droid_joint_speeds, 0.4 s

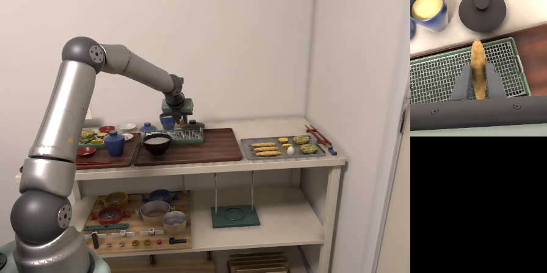R joints -34 35 -21 86 47 30 -52, 690 275 907, 50 37 -78, 61 -80 1, 19. Torso joints 383. Base. Camera -138 -672 1333, 66 65 -37, 69 -72 -4

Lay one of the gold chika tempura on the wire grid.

[0.16, 0.08, 0.33, 0.09, 0.16, -0.07, -0.49, 0.84, 0.001, 0.000, 0.000, 0.000]
